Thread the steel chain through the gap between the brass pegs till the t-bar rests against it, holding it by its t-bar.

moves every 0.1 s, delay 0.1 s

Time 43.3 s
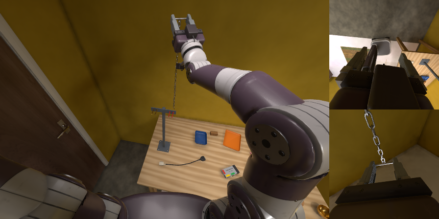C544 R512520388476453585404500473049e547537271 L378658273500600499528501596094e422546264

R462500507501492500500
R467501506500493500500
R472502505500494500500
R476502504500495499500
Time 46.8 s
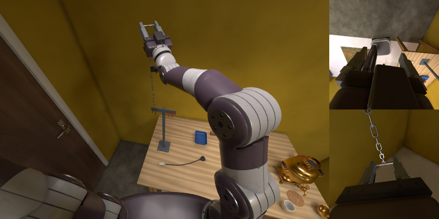C544 R484528394462453580410500457049e537542285 L378658273500600499528501596094e422546264

R502545499
R502548499
R501549499500501501500
R501550499499503500500
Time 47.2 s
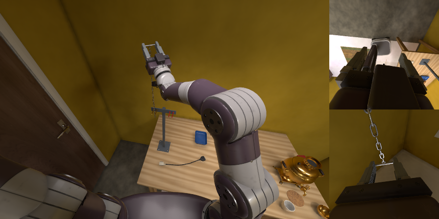C544 R484547393462453580410500457049e535546290 L378658273500600499528501596094e422546264

R501550499497506500500
R501549499496509500500
R501550499495511499500
R501551499494513499500
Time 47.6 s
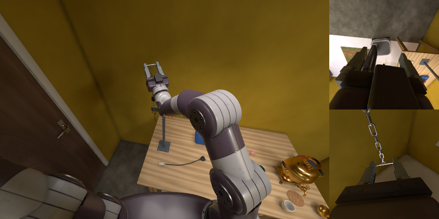C544 R484569394469457585406499465049e529552296 L378658273500600499528501596094e422546264

R501550499494515500500e471521515 Le497502502
R501549499494516500500
R501550499493516499500
R502550499493515500500
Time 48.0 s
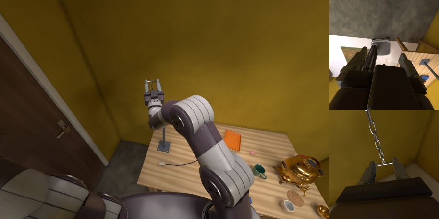C544 R484592394488465593401498486049e518561302 L378658273500600499528501596094e423547264

R502550498493515500500
R501550498494513500500
R501550498495511500500
R501547498496509500500
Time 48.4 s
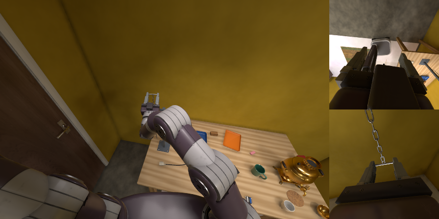C544 R484614394509475596400498509049e507574306 L378658273500600499528501596094e423546264

R501543499497506500500
R502537498498503500500
R502531498
R502523498
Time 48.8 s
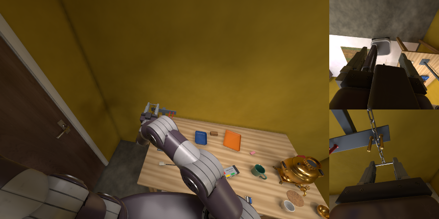C544 R484633394519479596402499519049e501589309 L378658273500600499528501596094e423546263

R502516498
R501510498
R501505498
hold
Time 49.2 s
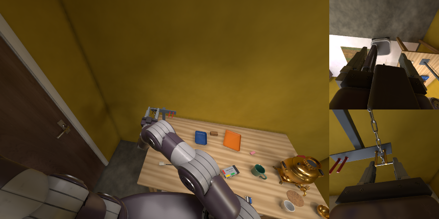C544 R484641394519479596402499519049e500595311 L378658273500600499528501596094e423546263

R502500499
hold
hold
hold
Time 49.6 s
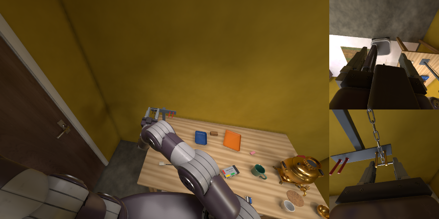C544 R484641394518479596402499519049e500596311 L378658273500600499528501596094e423546263

hold
hold
R501500499
hold
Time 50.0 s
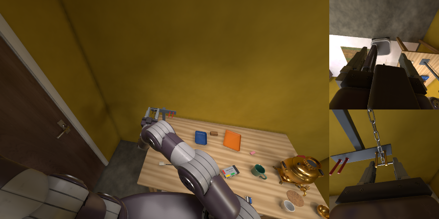C544 R484641394518479596402499519049e500595311 L378658273500600499528501596094e423546264

hold
R501500498500500500507
R503500498501500499500
R504500498502500499500
R504502498503500499500
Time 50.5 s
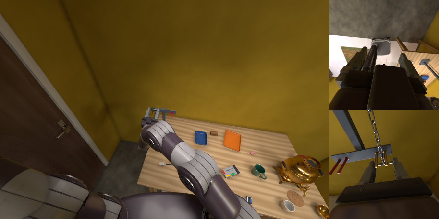C544 R484641394518478596402500519049e500596311 L378658273500600499528501596094e423546264

R503504498504500499500
R502504498503500499500
R501504498503500499500
R501504498
